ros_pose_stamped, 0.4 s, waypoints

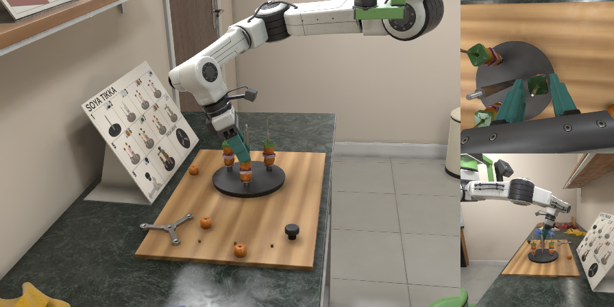R 721 132 944, -39 -8 -92, -19 98 0, 39. Base. Camera 475 1346 1494, 20 -89 -41, -98 -20 -6
pose: {position: {x: 0.7209, y: 0.1324, z: 0.9441}, orientation: {x: 0.093, y: -0.974, z: 0.019, w: 0.203}}
gripper: {position: 0.0390}
base: {forward: 0.0000, left: 0.0000, turn_left: 0.000}

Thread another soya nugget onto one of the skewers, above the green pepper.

pose: {position: {x: 0.7546, y: 0.1665, z: 0.9496}, orientation: {x: 0.085, y: -0.975, z: 0.017, w: 0.203}}
base: {forward: 0.0001, left: 0.0000, turn_left: 0.000}
